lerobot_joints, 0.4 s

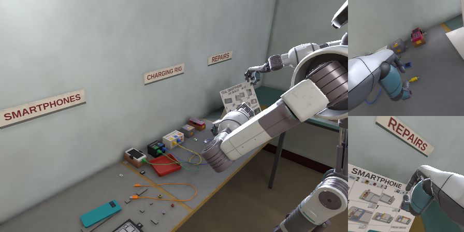R joints 114 72 -123 109 34 -42 79, 719 -445 282, 26 0 -96, 95 -17 26, 4, tips 24 41 133, 27 76 136, 9 54 93. L joints 46 26 -69 108 5 -99 92, 575 12 42, 2 0 -100, -89 -45 -1, 19, tips 24 -31 134, 25 -86 135, 8 -54 93. Torso joints 558. Base. Camera -235 1059 825, 70 -57 -44, -63 -78 0
{"right_j1.pos": 114.1, "right_j2.pos": 72.1, "right_j3.pos": -123.0, "right_j4.pos": 108.6, "right_j5.pos": 33.9, "right_j6.pos": -41.6, "right_j7.pos": 78.9, "right_grip.pos": 3, "right_thumb_x.pos": 24.3, "right_thumb_y.pos": 40.5, "right_thumb_z.pos": 133.2, "right_index_x.pos": 26.5, "right_index_y.pos": 75.8, "right_index_z.pos": 135.6, "right_middle_x.pos": 8.8, "right_middle_y.pos": 53.8, "right_middle_z.pos": 92.9, "left_j1.pos": 45.9, "left_j2.pos": 25.6, "left_j3.pos": -69.4, "left_j4.pos": 108.2, "left_j5.pos": 5.0, "left_j6.pos": -99.3, "left_j7.pos": 92.1, "left_grip.pos": 16, "left_thumb_x.pos": 24.3, "left_thumb_y.pos": -30.6, "left_thumb_z.pos": 133.5, "left_index_x.pos": 25.2, "left_index_y.pos": -85.5, "left_index_z.pos": 135.4, "left_middle_x.pos": 8.4, "left_middle_y.pos": -54.3, "left_middle_z.pos": 93.0, "t1.pos": 557.8, "forward.pos": 0.0, "left.pos": 0.0, "turn_left.pos": 0.0}

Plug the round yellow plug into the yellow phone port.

{"right_j1.pos": 114.1, "right_j2.pos": 72.1, "right_j3.pos": -123.0, "right_j4.pos": 108.6, "right_j5.pos": 33.9, "right_j6.pos": -41.6, "right_j7.pos": 78.9, "right_grip.pos": 3, "right_thumb_x.pos": 24.4, "right_thumb_y.pos": 40.3, "right_thumb_z.pos": 133.6, "right_index_x.pos": 26.6, "right_index_y.pos": 75.6, "right_index_z.pos": 135.6, "right_middle_x.pos": 8.8, "right_middle_y.pos": 53.9, "right_middle_z.pos": 93.1, "left_j1.pos": 45.2, "left_j2.pos": 25.7, "left_j3.pos": -70.0, "left_j4.pos": 106.9, "left_j5.pos": 4.2, "left_j6.pos": -97.2, "left_j7.pos": 91.8, "left_grip.pos": 9, "left_thumb_x.pos": 24.3, "left_thumb_y.pos": -35.1, "left_thumb_z.pos": 133.5, "left_index_x.pos": 26.2, "left_index_y.pos": -78.4, "left_index_z.pos": 135.5, "left_middle_x.pos": 9.0, "left_middle_y.pos": -54.3, "left_middle_z.pos": 92.8, "t1.pos": 557.7, "forward.pos": 0.0, "left.pos": 0.2, "turn_left.pos": 0.0}
